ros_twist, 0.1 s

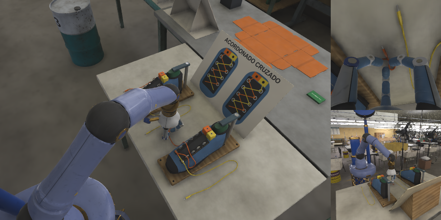R 556 166 17, 0 -1 -100, 74 68 -1, 15, tips 0 -16 132, 14 8 133, -13 8 132. Base. Camera 279 -277 856, 31 53 -79, 86 -50 0

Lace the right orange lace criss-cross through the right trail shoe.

twist: {linear: {x: -0.031, y: 0.007, z: -0.022}, angular: {x: 0.00, y: 0.00, z: -0.27}}
gripper: {position: 0.015}
thumb: {thumb_x: 0.000, thumb_y: 0.000, thumb_z: 0.000}
index: {index_x: 0.000, index_y: 0.000, index_z: 0.000}
middle: {middle_x: 0.000, middle_y: 0.000, middle_z: 0.000}
cmd_vel: {linear: {x: 0.000, y: 0.000}, angular: {z: 0.00}}
